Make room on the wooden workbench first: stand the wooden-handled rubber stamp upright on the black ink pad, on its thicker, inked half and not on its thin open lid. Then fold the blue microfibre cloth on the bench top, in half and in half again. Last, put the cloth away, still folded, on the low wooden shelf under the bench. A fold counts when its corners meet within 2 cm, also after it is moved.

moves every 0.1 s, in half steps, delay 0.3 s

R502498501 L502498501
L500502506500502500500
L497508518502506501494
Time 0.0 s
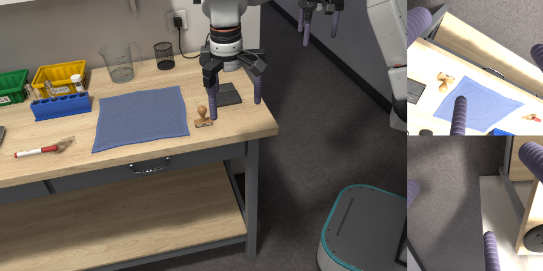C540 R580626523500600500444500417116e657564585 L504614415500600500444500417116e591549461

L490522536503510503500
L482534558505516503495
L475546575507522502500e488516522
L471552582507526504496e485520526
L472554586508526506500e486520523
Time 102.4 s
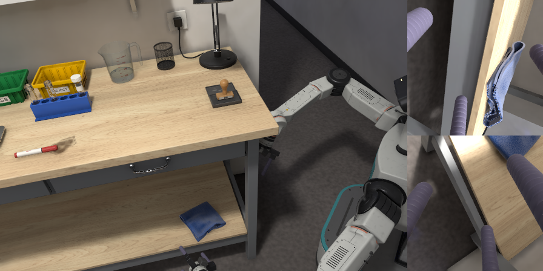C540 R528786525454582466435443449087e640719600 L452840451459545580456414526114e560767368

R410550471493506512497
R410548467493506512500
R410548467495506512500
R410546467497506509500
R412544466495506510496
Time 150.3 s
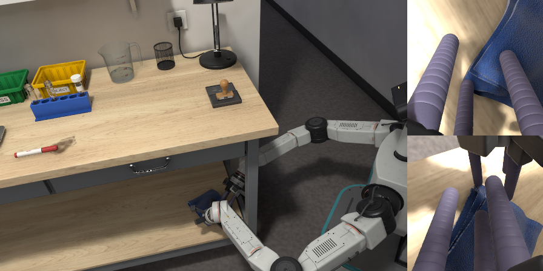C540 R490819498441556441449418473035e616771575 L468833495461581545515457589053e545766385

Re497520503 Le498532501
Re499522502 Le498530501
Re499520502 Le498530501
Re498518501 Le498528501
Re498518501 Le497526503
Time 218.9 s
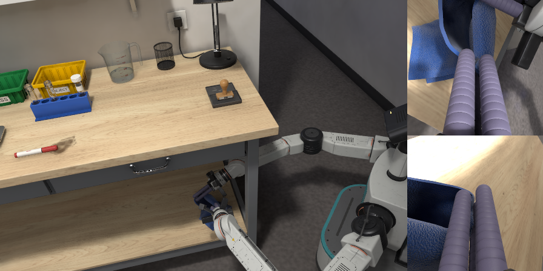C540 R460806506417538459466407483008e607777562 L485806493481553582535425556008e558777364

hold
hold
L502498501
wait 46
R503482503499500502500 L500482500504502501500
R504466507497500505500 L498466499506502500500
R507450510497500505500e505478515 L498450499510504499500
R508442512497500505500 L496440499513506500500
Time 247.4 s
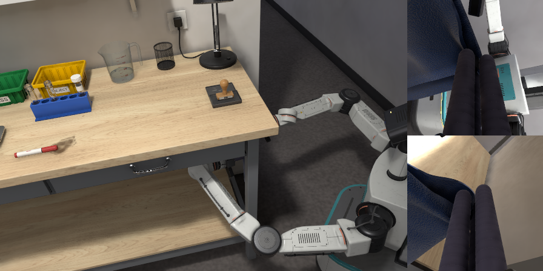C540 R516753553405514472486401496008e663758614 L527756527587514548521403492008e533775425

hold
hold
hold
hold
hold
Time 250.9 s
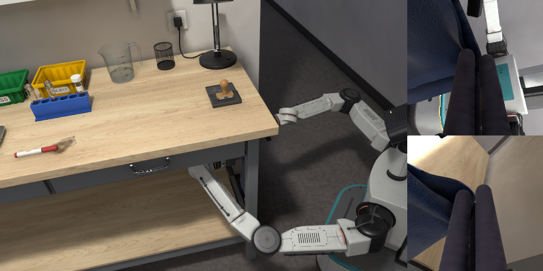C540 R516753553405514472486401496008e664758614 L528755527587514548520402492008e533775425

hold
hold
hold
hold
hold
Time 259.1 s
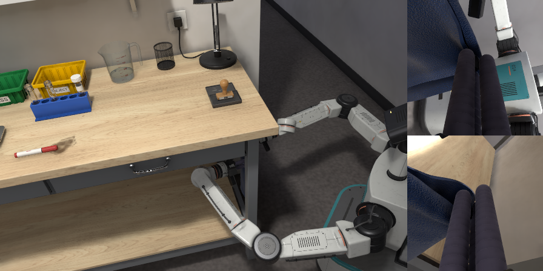C540 R515769552405517472484401495008e662766615 L529771528586516548522403493008e534782422

R457510490499502498500e457508482 L460510491499488502500
R455508491501502498500e456506480 L458508492499488502500
R455506491501502498500 L458508492499488502500
R455506491 L458506492499488504500
R455506491499502498500 L455506491497488503500
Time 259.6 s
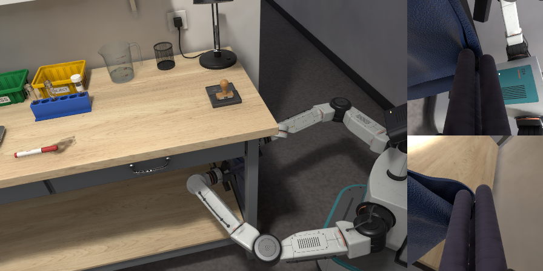C540 R505775550406519473482402495008e654769612 L520777526582519554525403496008e534783421

R457504490 L456504493497484503500
R455502491501502498500 L454504493497482503500
R455502491 L453502491497482503500
R456500493502502499500 L453502491497482503500e501502496
R456502493500504500500 L454502493497480503500
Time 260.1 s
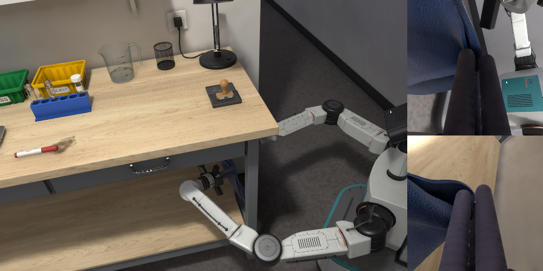C540 R492778547406521475479402495008e642768605 L507779524574522564528404501008e534782420

R455500491499504498500 L454502493499480502500
R455500491 L453500491499482502500
R456502493502502499500 L453502491497482503500
R456506493502504499500 L454506493495480504500
R456504493499504498500e462504459 L455508491495478504500
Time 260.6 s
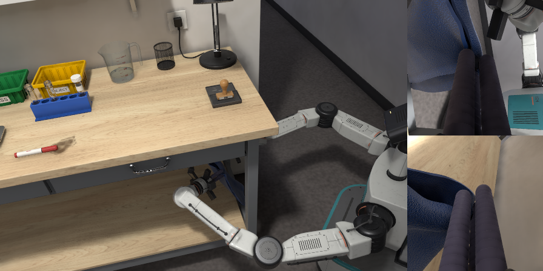C540 R479778544406523477477403495008e632765597 L494781521561525575529405509008e534781417

R458506492499504498500 L455508491494478506500
R458510492501504498500 L456510493493478504500
R458514492501504498500 L458514494495478504500
R462518493 L460518493495480504500
R471518494499502498500 L469520495496482501500
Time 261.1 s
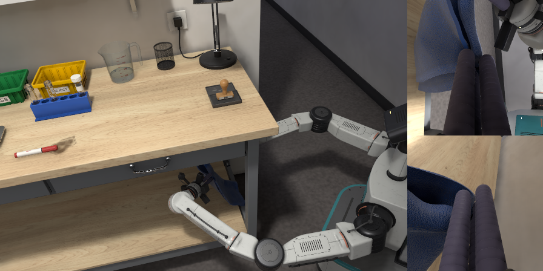C540 R466781542406525479475403495008e622763586 L481783519545531584530406519008e534779414

R480516498 L478516496498486501500
R491508499 L489510497
hold
hold
hold
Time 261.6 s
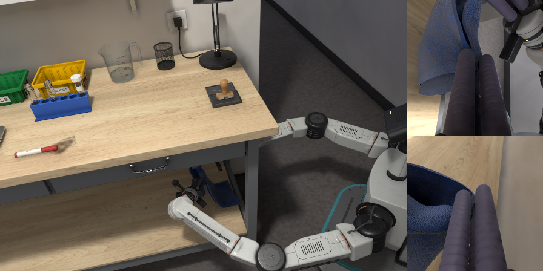C540 R458786540406527481473404495008e614764575 L472789517531535589527408527008e535780410

hold
hold
R504496499
hold
R504498499
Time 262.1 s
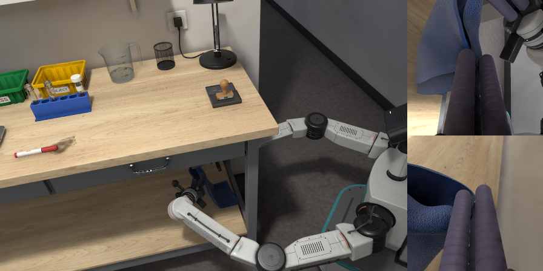C540 R458786540406527481473404495008e614764575 L471789517531535589528408527008e535780410

hold
hold
hold
hold
hold
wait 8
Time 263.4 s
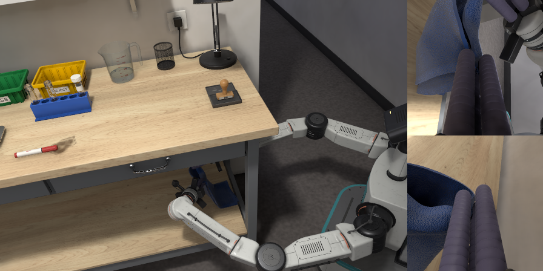C540 R458786540406527481473404495008e614764575 L472789517531535589528408527008e535780410

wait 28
R499496498 L500496500500498500500
R493496496500502500500 L491496497500496500500
R484496495501504502500 L477496494500494500500
R473498494501504502500 L467496493502492499500
R467502495501504502500 L463498495500492500500
R478514496500504500500 L476512497496494501500
R492528502501504498500 L494526502492498502500
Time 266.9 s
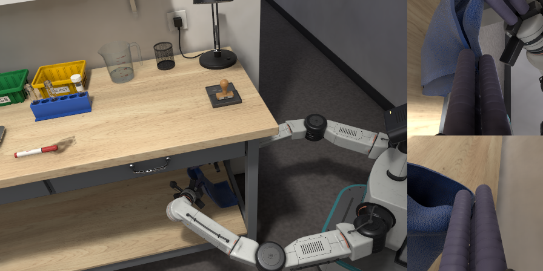C540 R455786539405527482474404495008e612764572 L468789516528534590527408527008e535780410

R504536507503502495500 L507536504490500503500e501516504
R512538507502500493500 L514538506490502503500
R524532509500498494500 L525530507490506503500
R537522512500498494500 L535518510491510505500
R544516514500496492500 L539514511489512505500
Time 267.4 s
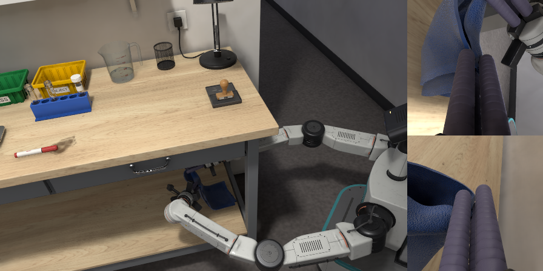C540 R451793540406530485471404495008e608768565 L464795516525539588527409533008e534780413

R544516514501496491500 L541512511489512503500
R541518512502496493500 L539514511490512503500
R541518512500496494500 L535514512490512503500
R540524513500496494500 L531516513492512502500
R538524514501496496500 L529516514493510504500
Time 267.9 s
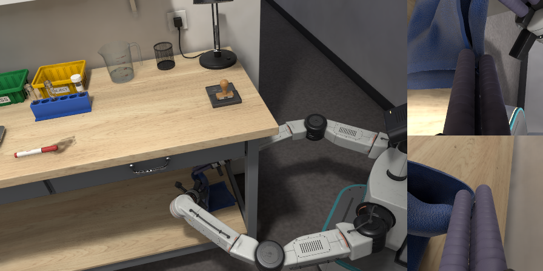C540 R460800543408536483465407493008e613766575 L474801519531548582533414538008e534781412

R538526514501496496500 L527518515493510504500
R538526514501496496500e521510529 L527516515493510504500
R535526512501496496500e518514526 L523516514493508504500
R533528511501498496500 L519518513493508504500
R528530510501498496500 L515518514493508504500
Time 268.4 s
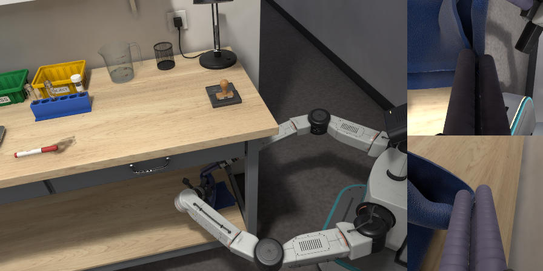C540 R470807548411540480461408491008e620766585 L482806523538555575540418540008e534780414

R528534508501496496500 L513518515493506504500
R526534511501496496500 L510516514493506504500
R526534509503496495500 L508516514493506504500
R524530509 L508516512495504504500
R518522505501498498500 L507512508495504504500
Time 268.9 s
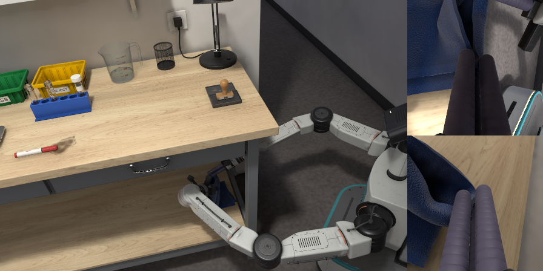C540 R478816551413544478457410489008e626768591 L486812527541561568546422542008e534780418

R511512501 L504504505
R504502501499500498500
hold
R502496499
hold
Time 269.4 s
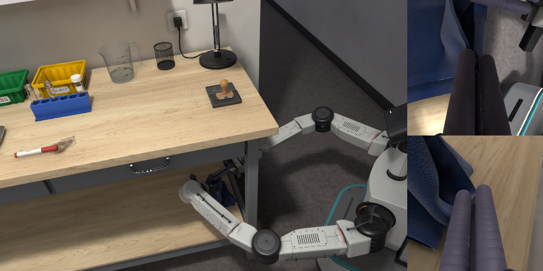C540 R482822552415547477455412487008e628769594 L487815530542565564549425544008e533780423

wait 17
R495490497501500502500
R486484494499500502500 L499496498500498500500
R479478492499502502500 L497494497
R476474491499502504500 L497494497
R474472491499502504500 L498496499
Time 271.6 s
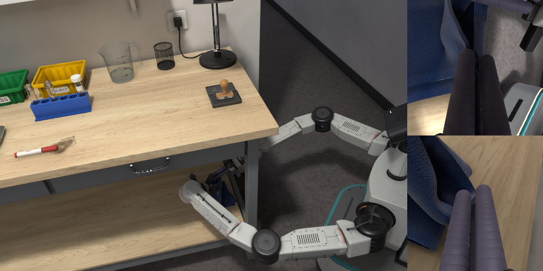C540 R481821552415547477455412488008e628769594 L487815530542565564549425544008e533780423

R474472489499500504500 L498496499500498500500
R474472489499502504500 L498496499
R477478492499502504500 L495496497
R487498498
R501518502 L500500500
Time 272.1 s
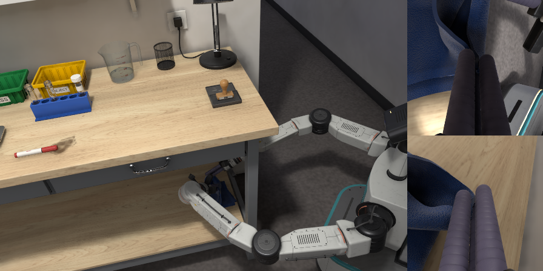C540 R474815550413544477458410489008e623768589 L486815529541564565548425545008e533780422

R509528508 L500504500
R516530510 L501506502
R522528510500498500500e513522517 L502506506
R526524509499498498500e514518519 L504506507
R524518509499498498500e515514516 L504504505
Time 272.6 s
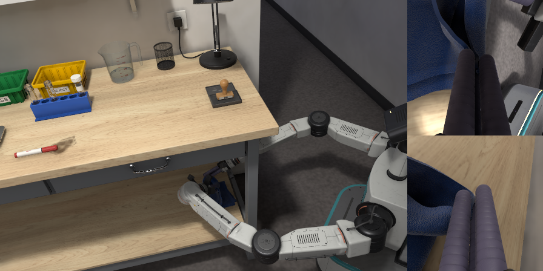C540 R472818550412543478459409489008e621770587 L485816529541564565548425545008e533780423

R520512504 L503502503
R513506502
hold
R502498499
hold
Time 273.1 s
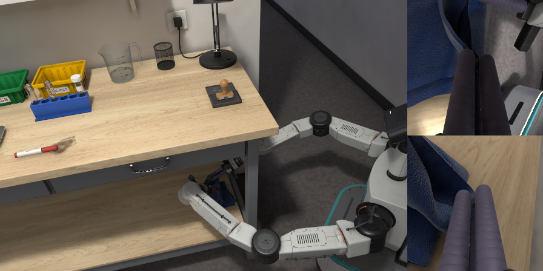C540 R477824553413543476458410489008e625774591 L485817530541564565548425545008e533781424

hold
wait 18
R508502500501500498500 L502498501
R515506502 L503500503
R520508504 L506500505
R523510508499500498500 L508500506500502500500
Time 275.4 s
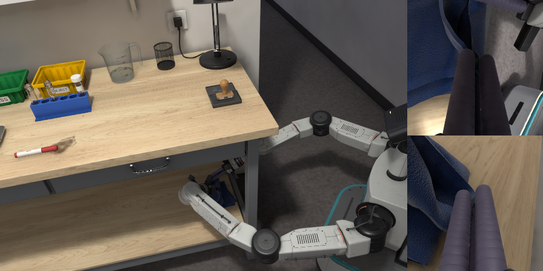C540 R477824553413544476458410489008e626774591 L485817530541564565548425545008e533781424

R525510505501498498500 L508500506
R526512504501500496500 L506502506500502500500
R526512504501500496500 L506502506
R525512505 L508502506500502500500
R525512505501500498500 L508502506
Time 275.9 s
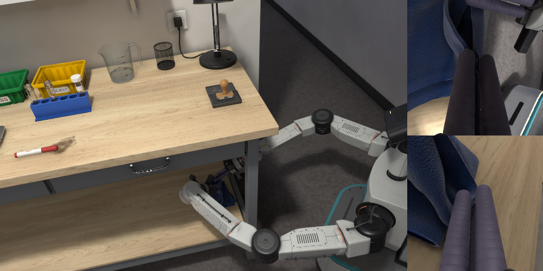C540 R483828554414546477456411488008e629774595 L487818531541564565549424544008e533781424

R525512505501500496500 L508502506500502500500
R521510506501500496500 L507502504
R518508505 L505502503
hold
hold
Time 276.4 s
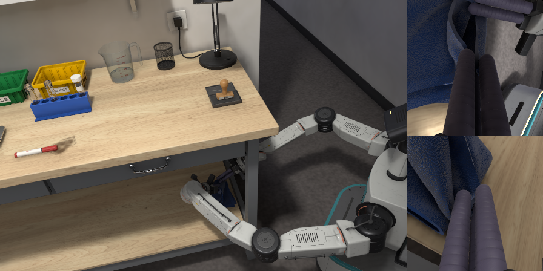C540 R489831556416549477453413487008e633774598 L489820533543564564549424543008e533782425

R502500501 L501496498
hold
hold
hold
hold
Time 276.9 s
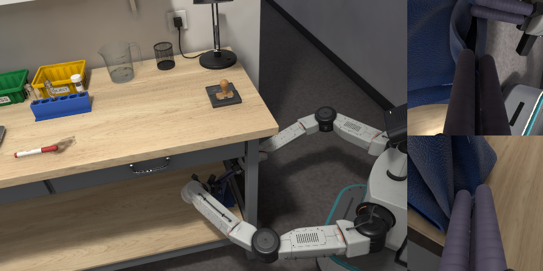C540 R491832556416549477452413487008e634774599 L489820534543564564549424543008e533782425

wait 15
R501504502
R498508501 L499496498
R494508500 L498496499
R487506500 L495494497
R483504499 L493494496
R483502499 L493494496
R485502498 L495494497e500508513
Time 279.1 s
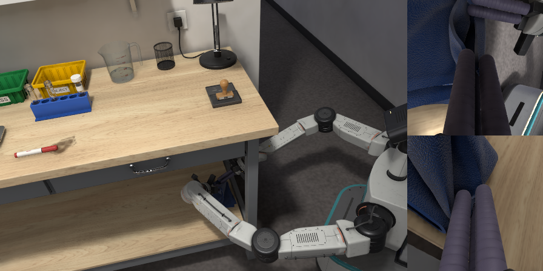C540 R489833556416549477452413487008e633774599 L489820534543564564549424543008e533782425

R487502500502500499510 L495494497
R492498500502500499506 L498498499
R498494501500500500517
R498492501 L502496499499502502500
R499492498
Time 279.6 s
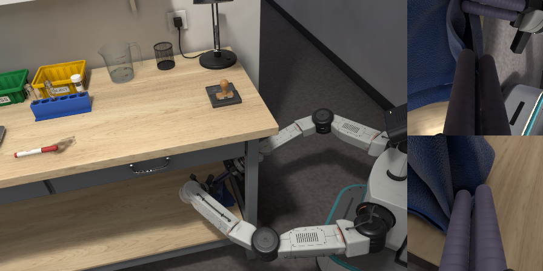C540 R485833555416550477452413487008e630773595 L487820533543564564549424543008e533783427

R508490498 L502498499500500500500
R519488500
R526484504
R531480505
R534476502
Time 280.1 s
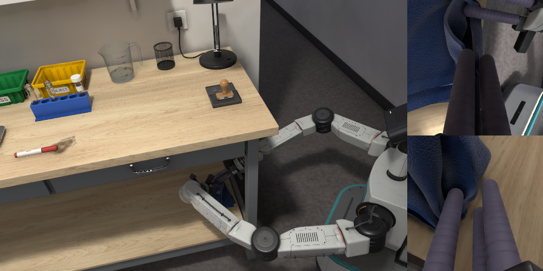C540 R486831556416550477452413487025e630772595 L487820533543564564550425543008e533782427

R539476498502500499505
R550474479503502495500e527492521
R558472457501502491510e527490519
R557474441501504489500e513482509
R549480433503504489500
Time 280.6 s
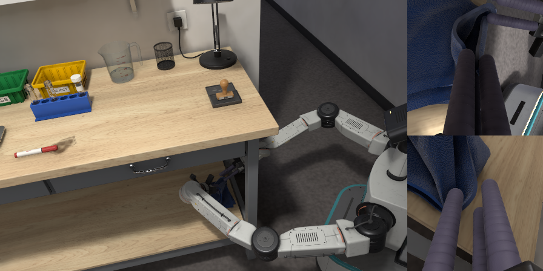C540 R495826556417551478451414487030e637769601 L487820533543564564550424543008e533783427

R530490428503504489500
R510496430503504489504
R498502438503502489500
R491504442501502491500
R489506445501502491500
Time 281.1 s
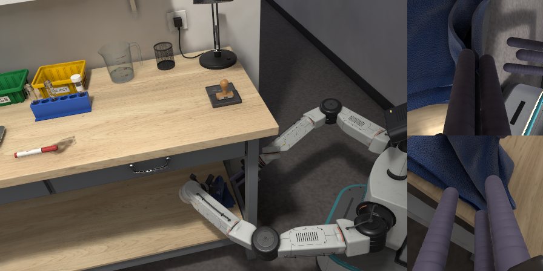C540 R507822539421559482443419487039e639764603 L487820533543564564550425543008e533782427

R489506449501502491500
R492504461
R496502472501502498503
R498500486
hold
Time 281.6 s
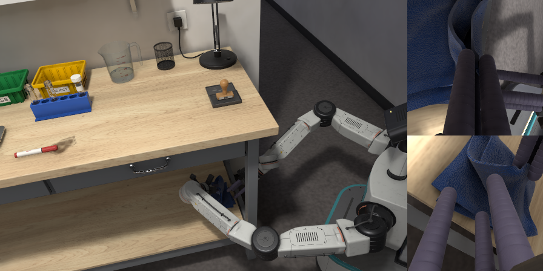C540 R504823524426566485436425487039e628759593 L487820533543564564550425543008e533782427

hold
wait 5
R500498500
R498498501
hold
hold
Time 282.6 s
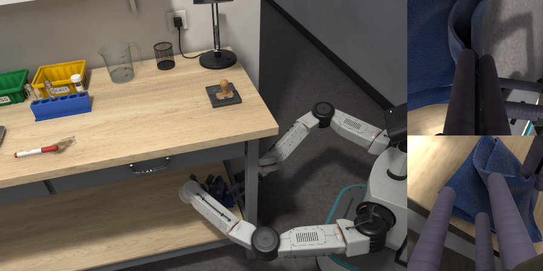C540 R503824521427567486435425487042e625759590 L487820533543564564550425543008e533782427

hold
R501500502499504498500 L498494501500498500500
R501502502499508496500 L496490501
R498506501500514492500 L494486502500496500500
R496512501499522490500 L495486504500494500500
R496516501501528489500 L494488502501494502500
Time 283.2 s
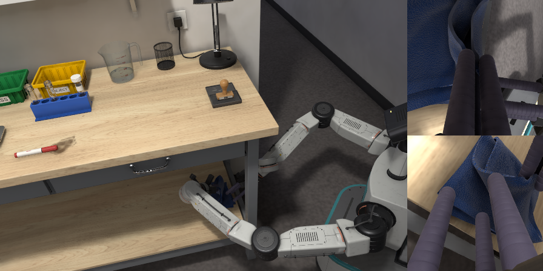C540 R503824522427567486434426488042e625759589 L487819533542564564549424543008e533782427

R497518503500530487500e471500461 L494490502501496502500
R497518503500532485500 L498492501500498500500
R497520503500532485500
R496514501500528487500
R499514502499524490500 L500498500
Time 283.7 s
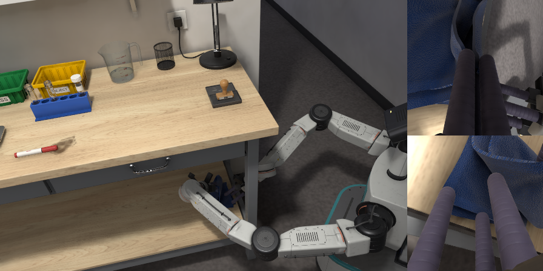C540 R502828522432574501426432503042e619757582 L485817534539564566548425545008e533781427

R499514502500516494500
R501518502501508498500
R502516499
R500512500
hold
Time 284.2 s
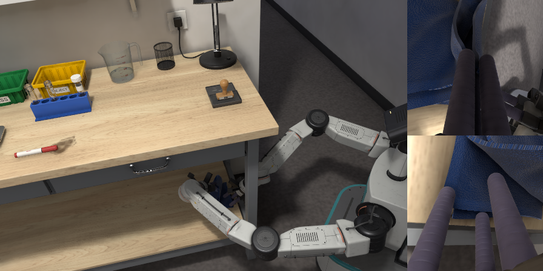C540 R501833523443581515422441522042e613757571 L485817534539564566547424545008e533781427

R502502499
hold
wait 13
R502502501500500500494
R505504503500500500489
R506504505
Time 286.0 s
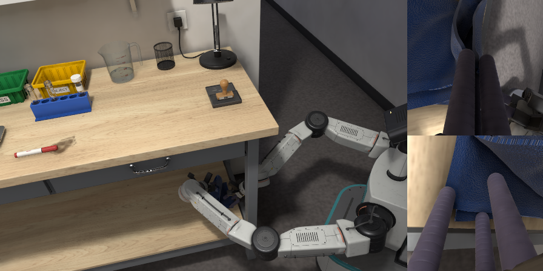C540 R501836523443581517423441522042e612758570 L485816534539564566547424545008e533781427

R506502505499500498496
hold
R504502505498500501495
R504502505
R506502505496500501495
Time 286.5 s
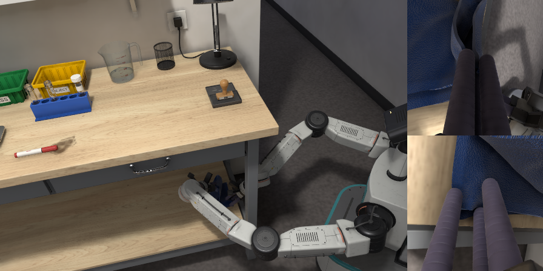C540 R502836524444581517422441522027e612758571 L485816534539564566547424545008e533781427

R506502505492500502500
R506500505490500503495
R506500505489500503500
R503500503487500504500
R503500503
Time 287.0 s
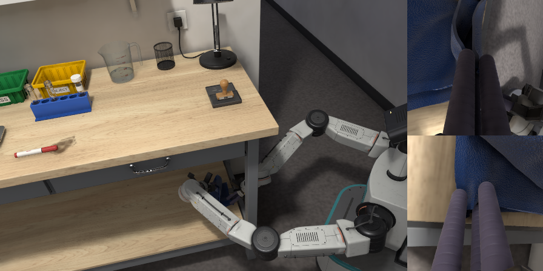C540 R502837525442581513423441525012e614759574 L485816534539564566547424545008e533781427

R502500501
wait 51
R502500499501500498500
R501500502507500496503
R501498502517500495500
R502496501525500492500
